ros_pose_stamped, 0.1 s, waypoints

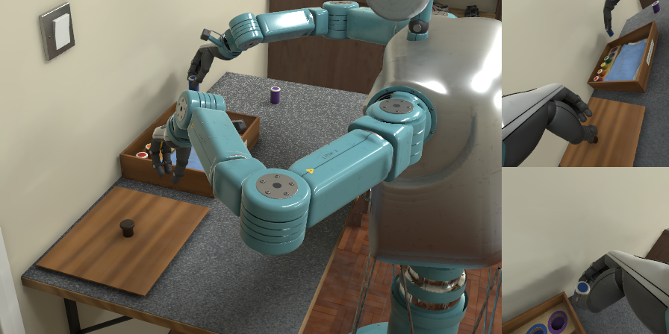R 684 -195 131, 42 30 -86, 58 -82 0, 22, tips 15 26 124, 21 63 125, 4 64 126. L 513 264 153, 10 0 -99, -85 51 -9, 18, tips 15 -31 124, 21 -64 125, 4 -64 125. Base. Camera -25 1221 845, 31 -79 -53, -93 -37 1
right_pose: {position: {x: 0.6841, y: -0.1948, z: 0.1313}, orientation: {x: -0.919, y: -0.292, z: -0.253, w: 0.081}}
right_gripper: {position: 0.0222}
right_thumb: {thumb_x: 0.0148, thumb_y: 0.0264, thumb_z: 0.1244}
right_index: {index_x: 0.0207, index_y: 0.0632, index_z: 0.1254}
right_middle: {middle_x: 0.0042, middle_y: 0.0638, middle_z: 0.1256}
left_pose: {position: {x: 0.5129, y: 0.2638, z: 0.1531}, orientation: {x: -0.493, y: 0.869, z: -0.025, w: 0.046}}
left_gripper: {position: 0.0182}
left_thumb: {thumb_x: 0.0152, thumb_y: -0.0306, thumb_z: 0.1241}
left_index: {index_x: 0.0212, index_y: -0.0638, index_z: 0.1254}
left_middle: {middle_x: 0.0040, middle_y: -0.0637, middle_z: 0.1253}
base: {forward: 0.0000, left: 0.0000, turn_left: 0.000}

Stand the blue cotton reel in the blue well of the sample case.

right_pose: {position: {x: 0.6777, y: -0.1661, z: 0.1289}, orientation: {x: -0.910, y: -0.320, z: -0.246, w: 0.090}}
right_gripper: {position: 0.0075}
right_thumb: {thumb_x: 0.0147, thumb_y: 0.0346, thumb_z: 0.1225}
right_index: {index_x: 0.0212, index_y: 0.0591, index_z: 0.1240}
right_middle: {middle_x: 0.0044, middle_y: 0.0598, middle_z: 0.1243}
left_pose: {position: {x: 0.5128, y: 0.2638, z: 0.1521}, orientation: {x: -0.492, y: 0.869, z: -0.025, w: 0.046}}
left_gripper: {position: 0.0190}
left_thumb: {thumb_x: 0.0153, thumb_y: -0.0298, thumb_z: 0.1243}
left_index: {index_x: 0.0211, index_y: -0.0641, index_z: 0.1259}
left_middle: {middle_x: 0.0042, middle_y: -0.0645, middle_z: 0.1249}
base: {forward: 0.0000, left: 0.0005, turn_left: 0.000}
